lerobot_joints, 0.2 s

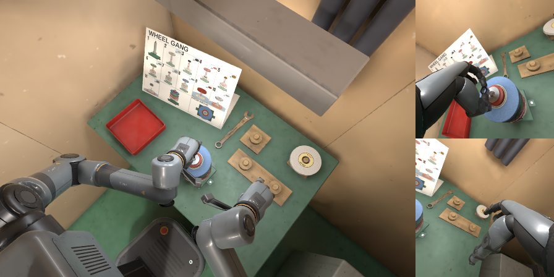R joints 29 42 -41 134 21 -99 63, 495 -99 311, 1 1 -100, 100 0 1, 71, tips 17 -13 122, 29 105 124, 6 44 75, -13 40 66. L joints 12 31 -45 126 -6 -103 76, 470 136 214, 0 1 -100, -90 -44 0, 7, tips 17 -29 107, 25 -60 109, 6 -45 64, -14 -43 57. Torso joints 811. Base. Camera 352 -91 1076, 22 26 -94, 72 -69 -2
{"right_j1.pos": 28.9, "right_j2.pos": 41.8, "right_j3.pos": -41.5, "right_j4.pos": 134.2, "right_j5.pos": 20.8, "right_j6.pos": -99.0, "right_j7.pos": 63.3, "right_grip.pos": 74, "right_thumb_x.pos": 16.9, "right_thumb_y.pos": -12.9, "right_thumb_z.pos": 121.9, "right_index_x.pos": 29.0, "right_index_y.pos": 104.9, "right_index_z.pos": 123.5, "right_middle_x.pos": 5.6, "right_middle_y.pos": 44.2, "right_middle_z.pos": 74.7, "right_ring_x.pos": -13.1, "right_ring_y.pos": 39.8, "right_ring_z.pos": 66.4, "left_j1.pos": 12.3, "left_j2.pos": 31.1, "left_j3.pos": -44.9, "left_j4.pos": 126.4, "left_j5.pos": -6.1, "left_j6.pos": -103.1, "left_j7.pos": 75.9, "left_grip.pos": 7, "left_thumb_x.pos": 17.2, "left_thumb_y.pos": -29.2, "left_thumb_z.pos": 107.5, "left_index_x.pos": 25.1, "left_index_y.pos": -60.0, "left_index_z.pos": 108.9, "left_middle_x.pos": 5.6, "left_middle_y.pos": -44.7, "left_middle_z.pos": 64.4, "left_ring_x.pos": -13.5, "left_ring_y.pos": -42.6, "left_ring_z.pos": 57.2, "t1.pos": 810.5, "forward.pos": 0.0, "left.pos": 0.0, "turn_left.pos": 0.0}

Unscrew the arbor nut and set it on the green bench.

{"right_j1.pos": 28.9, "right_j2.pos": 41.8, "right_j3.pos": -41.4, "right_j4.pos": 134.2, "right_j5.pos": 20.9, "right_j6.pos": -99.0, "right_j7.pos": 63.2, "right_grip.pos": 74, "right_thumb_x.pos": 16.8, "right_thumb_y.pos": -12.7, "right_thumb_z.pos": 121.9, "right_index_x.pos": 29.1, "right_index_y.pos": 104.9, "right_index_z.pos": 123.5, "right_middle_x.pos": 5.6, "right_middle_y.pos": 44.2, "right_middle_z.pos": 74.6, "right_ring_x.pos": -13.0, "right_ring_y.pos": 39.8, "right_ring_z.pos": 66.3, "left_j1.pos": 12.4, "left_j2.pos": 31.1, "left_j3.pos": -45.0, "left_j4.pos": 126.3, "left_j5.pos": -6.1, "left_j6.pos": -103.1, "left_j7.pos": 75.8, "left_grip.pos": 0, "left_thumb_x.pos": 18.2, "left_thumb_y.pos": -34.2, "left_thumb_z.pos": 106.4, "left_index_x.pos": 25.1, "left_index_y.pos": -55.8, "left_index_z.pos": 106.5, "left_middle_x.pos": 5.6, "left_middle_y.pos": -44.7, "left_middle_z.pos": 65.9, "left_ring_x.pos": -13.6, "left_ring_y.pos": -41.8, "left_ring_z.pos": 58.3, "t1.pos": 810.5, "forward.pos": 0.0, "left.pos": 0.0, "turn_left.pos": 0.0}
